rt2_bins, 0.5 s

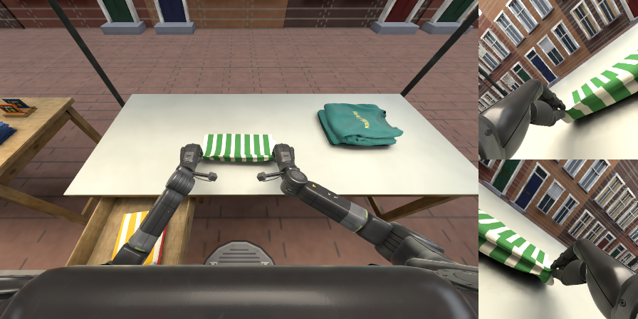R 504 -161 876, 57 0 -82, 82 0 57, 0, tips 13 39 125, 23 48 125, 1 51 126, -13 47 122, -27 49 110. L 503 177 877, 57 0 -82, -82 0 -57, 0, tips 14 -39 125, 22 -50 126, 3 -49 125, -13 -47 121, -27 -49 109. Base. Head 0 54. Camera 66 0 1446, 58 0 -81, 0 -100 0

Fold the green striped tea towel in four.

0 92 128 107 128 125 128 255 128 128 128 128 128 128 128 128 128 128 128 128 128 128 128 92 127 107 128 126 128 255 128 128 128 128 128 128 128 128 128 128 128 128 128 128 128 128 128 128 128 128
